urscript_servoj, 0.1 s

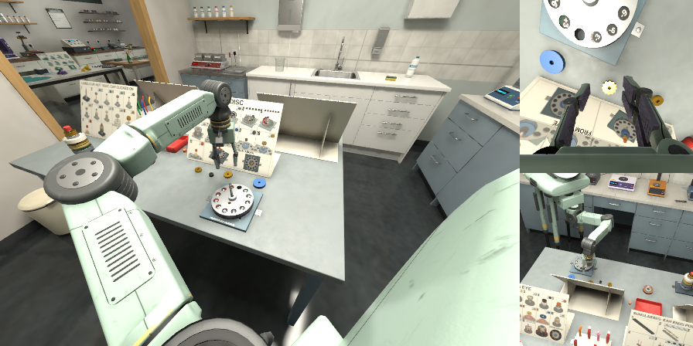R joints -16 107 84 80 74 99 145, 740 -245 98, -1 0 -100, 51 86 0, 54. Torso joints 613. Base. Head -34 40. Camera 226 -48 492, 63 -43 -64, -56 -83 0
servoj([-0.2862, 1.8610, 1.4588, 1.3971, 1.2937, 1.7341, 2.5290])
rq_move(141)
set_torso([0.613])
set_base([0.000, 0.000, 0.0000])
set_head([-0.6001, 0.7004])

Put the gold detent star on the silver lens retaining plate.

servoj([-0.2413, 1.8136, 1.5183, 1.3263, 1.3477, 1.6803, 2.4855])
